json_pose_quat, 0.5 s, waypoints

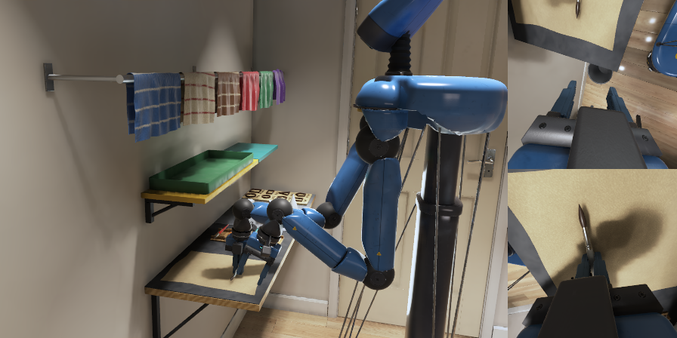R 513 26 774, 7 0 -100, 100 -2 7, 11. L 417 230 863, 37 0 -93, -93 0 -37, 59. Base. Camera 106 1441 1468, 24 -95 -22, -97 -25 2
{"right": {"position": [0.513, 0.026, 0.774], "rotation": [0.024, 0.713, 0.700, 0.024], "gripper": 0.011}, "left": {"position": [0.417, 0.230, 0.863], "rotation": [0.136, -0.694, 0.694, -0.134], "gripper": 0.059}, "base": [0.000, 0.000, 0.000]}

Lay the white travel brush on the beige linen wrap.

{"right": {"rotation": [0.025, 0.712, 0.701, 0.024], "gripper": 0.026}}
